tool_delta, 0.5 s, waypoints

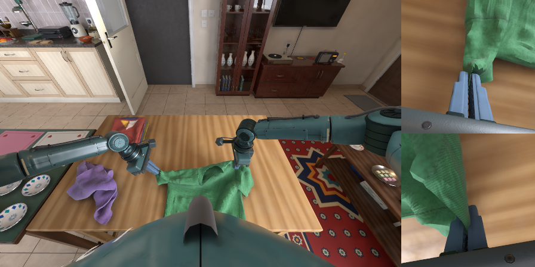R 152 544 351, -1 100 1, -1 -1 100, 3. L -190 550 329, 43 90 1, 1 1 -100, 4. Base. Head 0 45. Camera 1429, 0 71 71, 100 0 0

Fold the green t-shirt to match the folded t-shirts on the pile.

R508474500500500500498 L493526496500500500496 B525492500
